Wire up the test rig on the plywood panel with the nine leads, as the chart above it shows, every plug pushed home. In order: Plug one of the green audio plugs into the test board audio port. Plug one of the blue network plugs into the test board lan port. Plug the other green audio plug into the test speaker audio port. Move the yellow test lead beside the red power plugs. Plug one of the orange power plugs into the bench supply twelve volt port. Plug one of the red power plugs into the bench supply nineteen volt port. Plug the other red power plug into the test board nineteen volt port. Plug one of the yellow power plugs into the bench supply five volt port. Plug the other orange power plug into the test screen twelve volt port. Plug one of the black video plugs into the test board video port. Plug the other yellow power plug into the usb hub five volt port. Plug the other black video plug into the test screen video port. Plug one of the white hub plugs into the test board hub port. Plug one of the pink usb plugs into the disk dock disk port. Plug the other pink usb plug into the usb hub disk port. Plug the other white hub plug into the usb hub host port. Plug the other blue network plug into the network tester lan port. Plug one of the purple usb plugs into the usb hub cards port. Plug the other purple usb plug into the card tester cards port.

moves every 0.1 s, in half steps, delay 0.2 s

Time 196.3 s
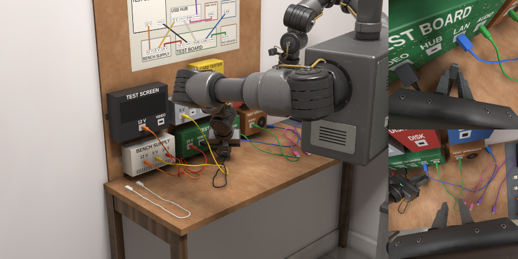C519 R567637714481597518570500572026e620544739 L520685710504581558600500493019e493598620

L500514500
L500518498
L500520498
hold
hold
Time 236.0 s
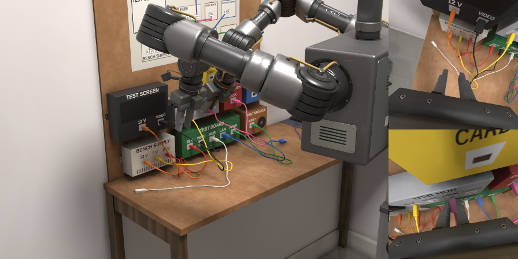C519 R504643707463582544576500565015e569548705 L485637648481596518569500572026e476550582

R486500518
R484500520
R483500522
R479500525
R478500528
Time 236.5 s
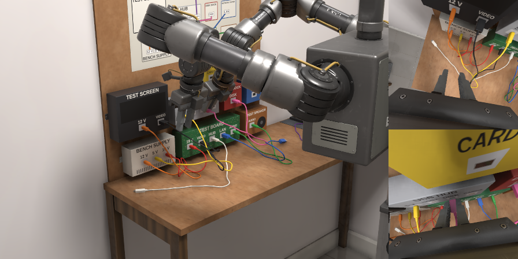C519 R504643708463583542576500565015e570549706 L485637647481596519569500572026e476550582

R478500528
R497504505500500500500
hold
hold
hold
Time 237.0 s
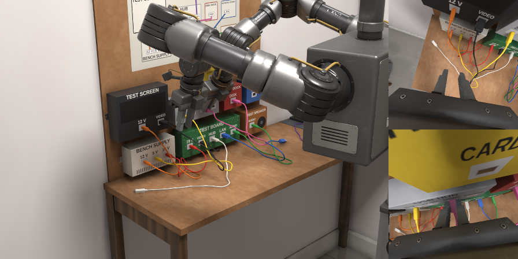C519 R503643709464583542576500566015e570549706 L485637648481596518569500572026e476550582

R495504505
hold
R498502502
hold
hold
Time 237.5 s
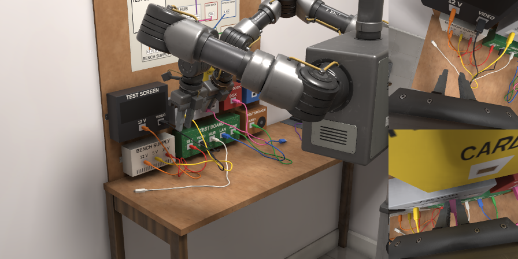C519 R503643709464583542576500566015e570549706 L485637648481596518569500572026e476550582

hold
R500500500
hold
hold
hold
R500500500500500500510 L500498500500498500497
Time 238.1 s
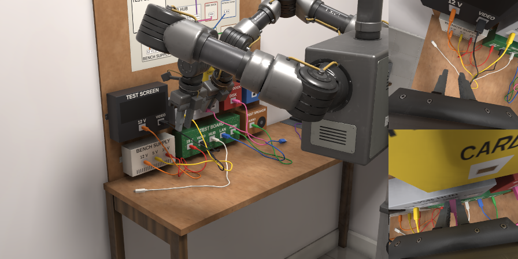C519 R503643709463583542576500565015e570549706 L485637648481596518569500572026e476550582

L489496498503490503500
R500498500 L479492497506480507500
R503488495 L462486496509464510500e511478502
R512474489 L448480496510450516500e519464512
R537464483495498497500 L439474494511440520500e526462525
R567464480490498492500 L437476492509436522500e533460536
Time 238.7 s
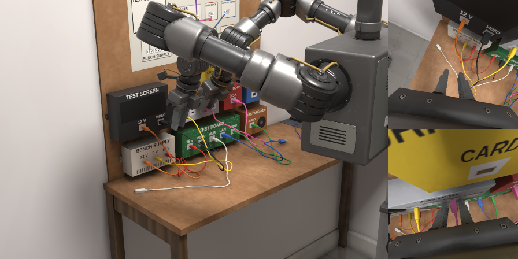C519 R504641708463583542576500565025e570547706 L478635647471594518552500585023e478546583

R597476486485496487500 L435488492508434525500e537474553
R617494490482494484500 L435508494503438524500e536492568
R626506496481492482500 L450558495503450520500e519534572
R626508494479492480500 L462606496501464514500e502574571
R615508492481494482500 L474640496500476510500e493604567
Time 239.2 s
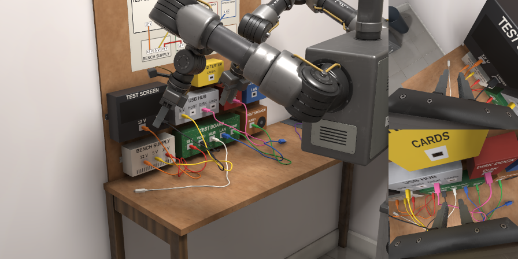C519 R530636705472591529572500569025e584539716 L462639645448585501500499600023e485543595

R599506492484496483500 L479640497500482508500
R577504495489496486500 L485634497499486506500
R551502497491496490500 L491620498499490504500
R526502498 L496594499
L498564500500498500500
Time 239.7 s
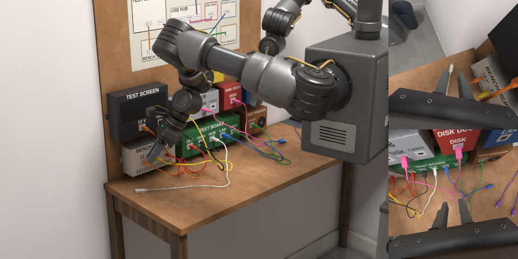C519 R548637703480596519570500572025e599537726 L458668645443582493487500599023e484569609

R502500500 L498530498
L500512498
hold
hold
L492510500
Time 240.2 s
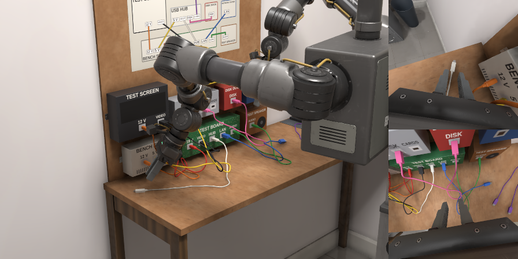C519 R550637703481597518569500572025e599537726 L457676645443582492486500599023e484576610

L482522500500502500500
L470536497500504500500e484542485
L468540495e480550476
L470538495e482548477
Re500502500 L479528497e491536486
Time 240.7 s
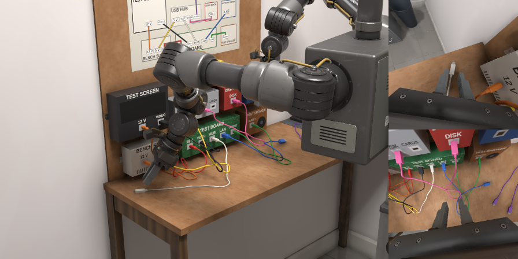C519 R550637703481597518569500572025e599537726 L453682644443582493487500599023e482582608

L489514498
hold
hold
L500500500500500500489
hold
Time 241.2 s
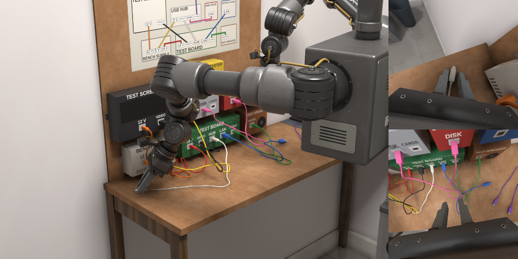C519 R550637703481597518569500572025e599538726 L450686644443582493488500599023e481587606

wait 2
L500502500
L500508500
L500514500
L500518500
L498516500e500516498
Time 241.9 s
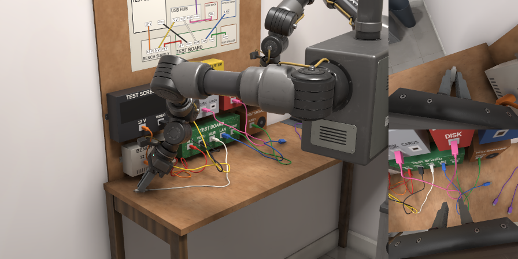C519 R550637703481597518569500572025e599537726 L450686644443582493488500599013e481587606

Le496516493
hold
hold
hold
hold
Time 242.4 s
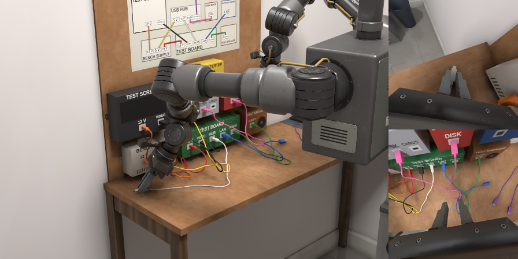C519 R550637703481597518569500572025e599537727 L450687644443582493488500599013e481589605

L498512498500500498494
L498512498500500498494
L498512498500500498494
hold
L500500498
L502480498502504500500
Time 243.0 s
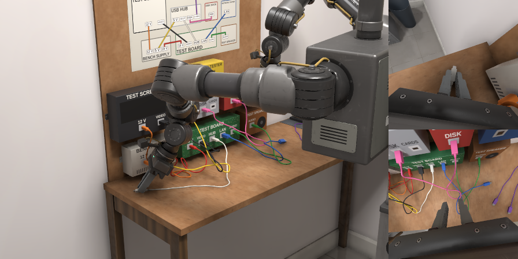C519 R550637703481597518569500572025e599537727 L450687644443582493488500599012e481589606

L511444493500514500500
L527406485500528500500
L543378482500540500500
L547366483500548500500e480384431
L544362494500552500500e490384430
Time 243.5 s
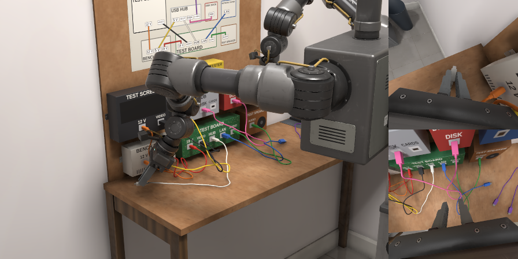C519 R549637703481597518569500572025e599537727 L453675642442582501501500600012e476576597

L543362509500554500500e497390427
L546370530500556500500e504406436
L556384555498560500500
L568416583500554500500
L581458604500538500500
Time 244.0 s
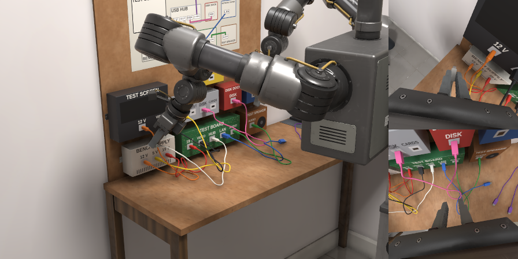C519 R549637703481597518569500572025e599537727 L466640646449581528548500588012e476551582

L589492617500526500500e545492596
L593506618500520500500
L593504618500520500500
L594504614502518500500
L582514608502518500500
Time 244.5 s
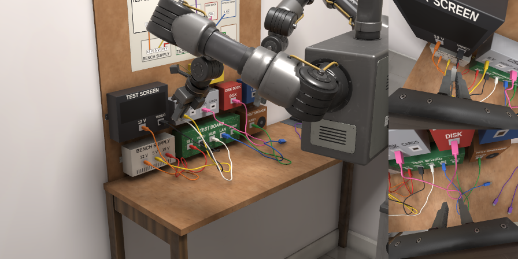C519 R550637704481597518569500572025e599537726 L487635673458582539568500573012e486549602

L563532603502514500500e554534582
L532540587500510500500
L500534562
L483520533
L484508510502502502500
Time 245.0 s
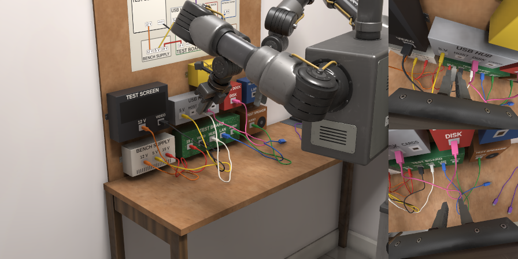C519 R550637703481597518569500572025e599537726 L500641695462582543575500566012e498556620

L494500499
hold
hold
L500500502
L497500503
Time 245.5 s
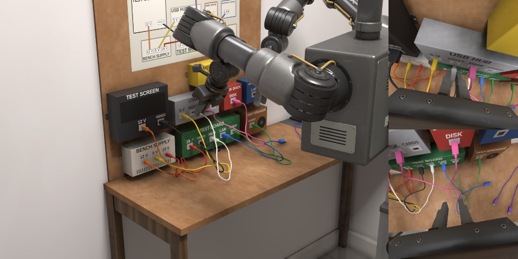C519 R550637703481597518569500572025e599537726 L497642698462581545576500565012e497558620

L493500506
L492500508
L492500510
L492500510
L490498510
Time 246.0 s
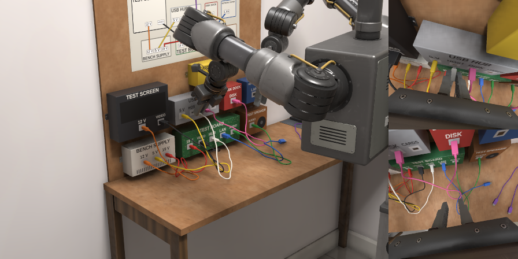C519 R549637703481597518569500572025e599537726 L496643699462581544576500565012e497558620

L489498513
L485498516
L484498518
L482498521
L481498525
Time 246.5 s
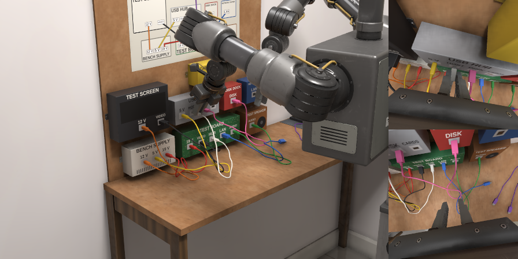C519 R550637703481596518569500572025e599537726 L495643700463582543576500565012e498559621

L478498528
L497504505500500500500
L497502505504500501500
hold
hold
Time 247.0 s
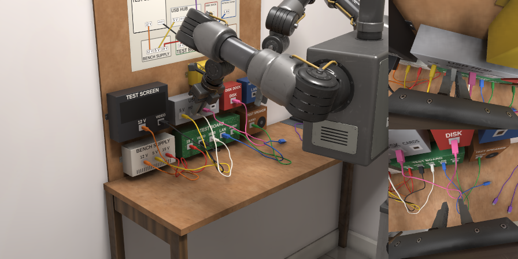C519 R550637703481597518569500572025e599537726 L495643700463583543576501565012e498559621

hold
hold
L498502502500500500500
hold
hold
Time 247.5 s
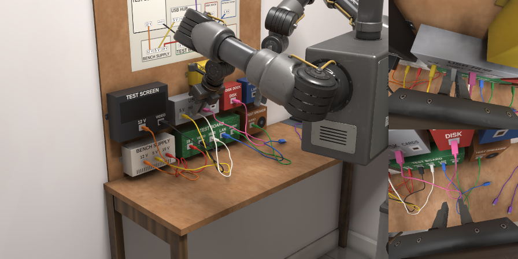C519 R550637703481597518569500572025e599538727 L495643700463582543576500565012e497559621

hold
hold
L500500500
hold
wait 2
R505500505502508502500 L500500500500500500510
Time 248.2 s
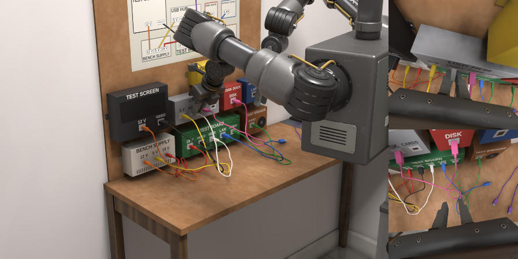C519 R550637703481597518569500572025e599538726 L495643700463582543576500565012e497559620

R509502512503520503500 L500498500
R515504521505536505500 L505482495502498502500
R521506530508548506500 L509466486
R527508535512556506500 L508458455503498493500
R529508538513560505500 L502466420500498484500
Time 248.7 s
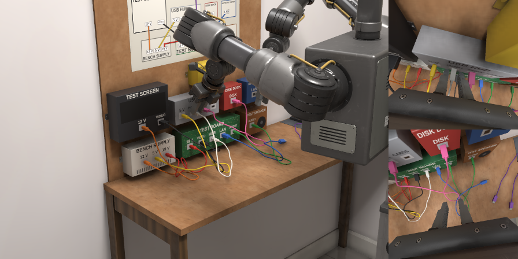C519 R553638708484595527586500552025e598537726 L496639699462581544576500565022e497557619

R529508538515564505500e470496476 L491482389502496473500
R527508539515564505500e467496475 L481500373501496467504
R528510541515564503500 L477512366502498463500
R528518541515562501500 L480516367502500463500
R532550542514564497500 L482526369502500463500e432536337
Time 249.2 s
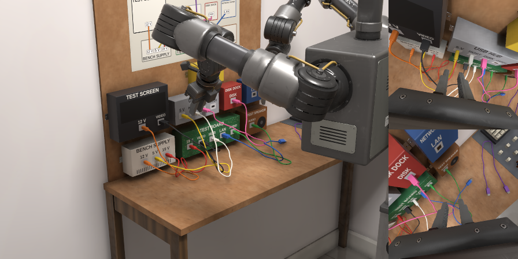C519 R559640717497591542600500507025e592537721 L493636674479587545572483567025e480554594

R532580540516564496500 L483530373502500465500
R532602540515564494500 L483532381501500469500
R530608540515562494500 L484528393502502471500
R527602535511556495500 L488520421501502477500
R523592530509548496500e470592503 L494512448503502485500
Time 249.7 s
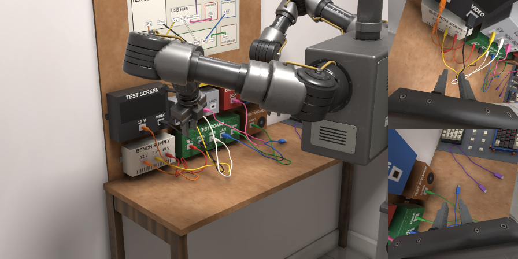C519 R567662728527584546586500449025e580556721 L489643642505588547564461566026e468564556

R517572521505532497500e477570497 L500506473
R511552512503516497500e485544495
R503528503e493522497
Re498510500
hold
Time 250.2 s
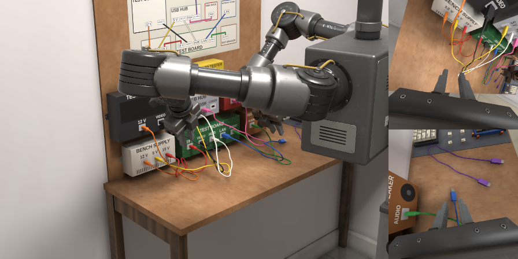C519 R570675732539582543575500433025e575571721 L488644637509587548563458565026e467568546

L500500500
hold
R503504503
R510514510500502500500
R519526518500504500500
R524538525500504500500
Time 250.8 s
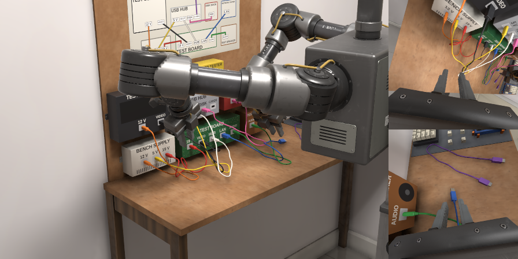C519 R570676732538582543575500434025e575572722 L488644637509587548563458565026e467568546

R522540526500504502500
R519536520
R511520512
hold
R502502500
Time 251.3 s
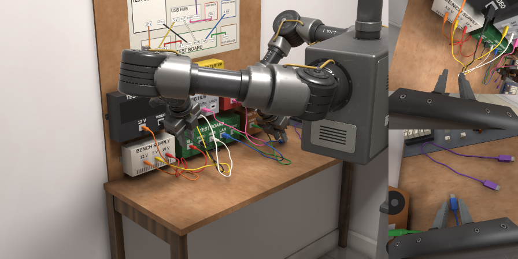C519 R575684737539582542573500431025e578579726 L488644638509587548563458565026e467568546

R500500500
R500500500498500500489
hold
R500500500500500500500
hold
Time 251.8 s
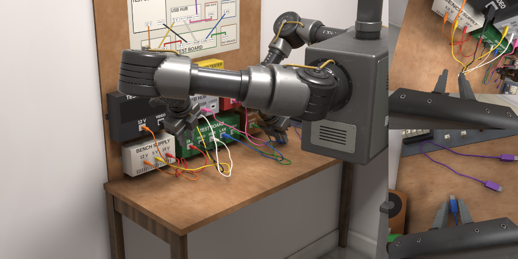C519 R576685737539582541573500431018e579579726 L488644637509587548563458565026e467568547

R500506500
R500516500500500500495
R500522500
R500520502
R500512502
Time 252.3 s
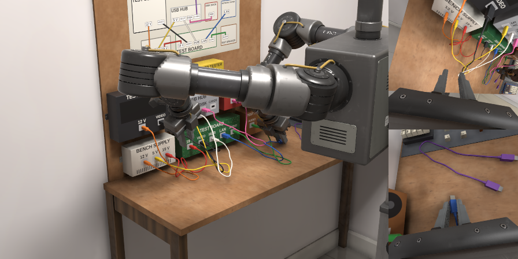C519 R575686737539582542573500431017e578581726 L488644637509587548563458565026e467568546

hold
hold
R500512502498500500493
R500512502498500500493
R500512502498500500493
hold
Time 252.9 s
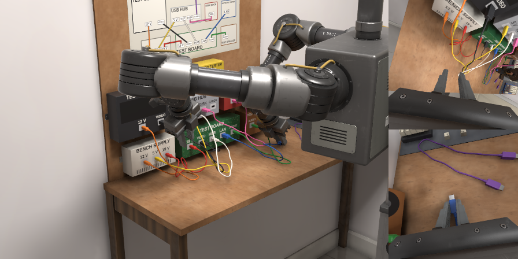C519 R575686737540582542573500431014e578581725 L488644637509587548563458565026e467568547

R502510502
R502492502
R500468502498496502500
R495434505500484500500
R490410502500470500500
R484412504502452500500
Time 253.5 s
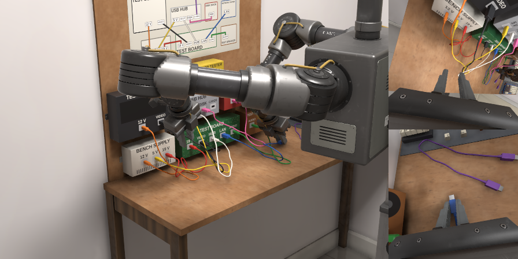C519 R575683738538582542574500433014e580576727 L488644638509588547563458565026e467568547

R479426505502440500500e515424494
R475442508502434498500e518434496
R473442508500432500500e527438500
R477444507500434500500
R477442505500434500500
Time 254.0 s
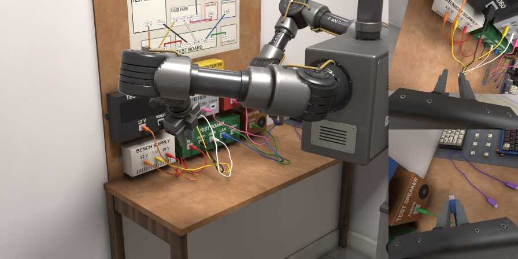C519 R570663739513582556597500477014e584558726 L488644637509587548563458565026e467568546

R477444505500432500500
R475444506500432500500e591466541
R475444506500432502500e615484554
R475446506500434502500e631508562
R472452513500438502500e635526559
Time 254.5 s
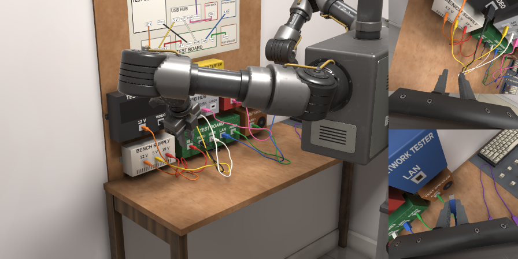C519 R564649740481582554594500534014e603548734 L488644637509587548563458565026e467568546

R470464519500446500500e625538551
R469484526500464500500e582548536
R471502527e538542522
R482508519
R492504508 L498500498500500498500
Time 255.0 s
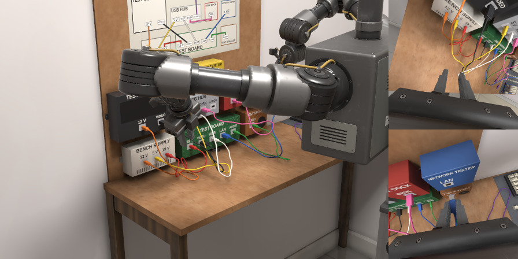C519 R558642744462582544576500565014e627556745 L489644638509587548563458565026e467567546

hold
hold
hold
hold
hold
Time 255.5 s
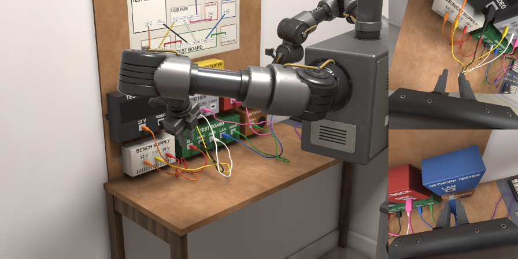C519 R556643746462581544576500565014e627557745 L488644637510587547563457565026e467568546

R497500503
R493500506
R492500508
R492500510
R492500510
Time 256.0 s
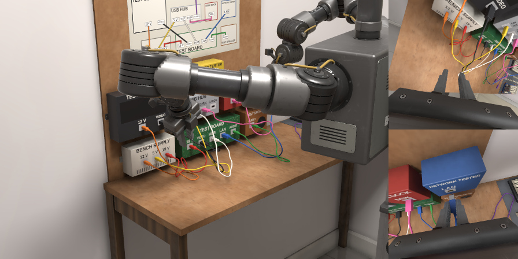C519 R555643747462581544576500565014e627557745 L488644637510587547563457565026e467568546

R492500510
R492500508
R492500508
R492500510
R491500512
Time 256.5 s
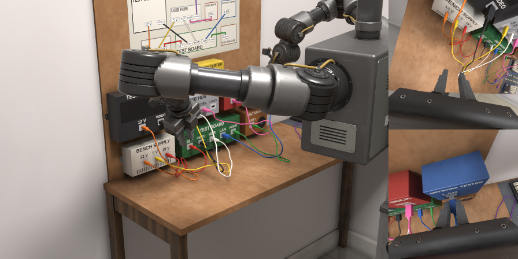C519 R553643749462582544576500565014e626558746 L488644637510587547563457565026e467568546

R489500515
R487500515502500502500
R484500520 L498502502
R483500522
R481500525
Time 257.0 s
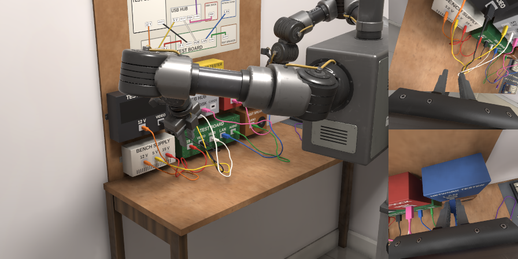C519 R552643750463582543576500566014e626558746 L489644637510587548563457565026e467568546

R478500528
R497504505500500500500
R495502505502500502500
hold
hold
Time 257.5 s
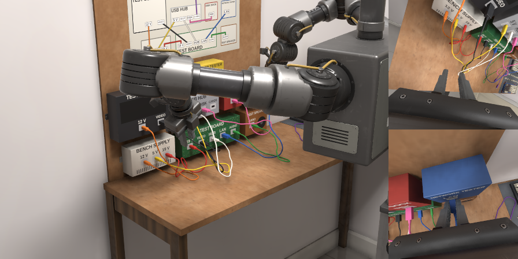C519 R552643750463582543575500566014e626558746 L488644637510587547563457565026e467568546

hold
hold
R493500506502500502500
R497498503
R500498502502500502510
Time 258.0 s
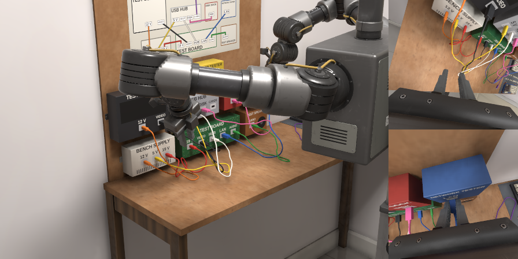C519 R552643750462582543575500566014e626559746 L488644637510587547563457565026e467568546

R500498500502500502505
hold
R504500499
hold
R502500502500502500481 L500500502
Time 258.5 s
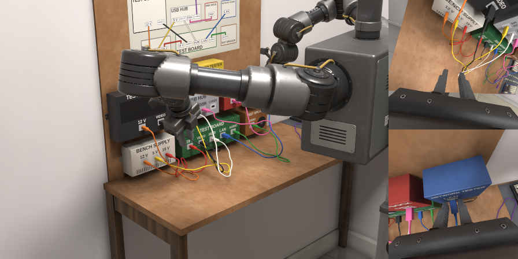C519 R552643750462581544575500566019e626559746 L488644637510587547563457565026e467568546

hold
hold
R500500502500500500500
hold
R497500507
R492500510 L500500498
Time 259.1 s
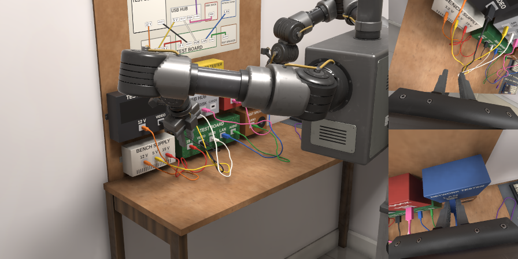C519 R552643750462581544576500565014e627559746 L488644638510587547563457565026e467568547

R489500513
R488500517
R485500522
R481500525
R479500525
